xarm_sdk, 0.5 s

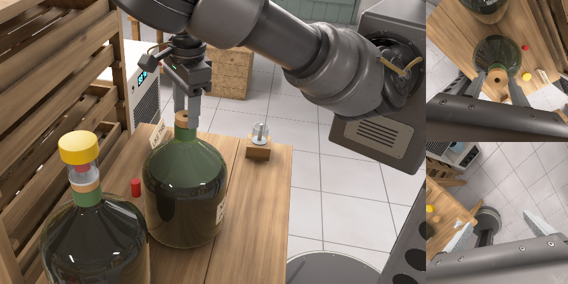R 513 -318 384, 0 0 -100, 0 -100 0, 110. L 364 354 300, 0 0 -100, 92 -39 0, 51. Base. Camera -75 863 715, 48 -66 -58, -79 -61 5
right.set_servo_cartesian([512.9, -317.7, 383.9, -180.0, 0.0, 0.0])
right.set_gripper_position(850)
left.set_servo_cartesian([363.6, 353.9, 299.6, -179.8, 0.1, 67.2])
left.set_gripper_position(397)
base.move(0.0, 0.0, 0.0)

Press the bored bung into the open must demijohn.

right.set_servo_cartesian([512.7, -317.9, 383.9, -180.0, 0.0, 0.0])
left.set_servo_cartesian([363.7, 353.9, 315.5, -179.8, 0.1, 67.2])
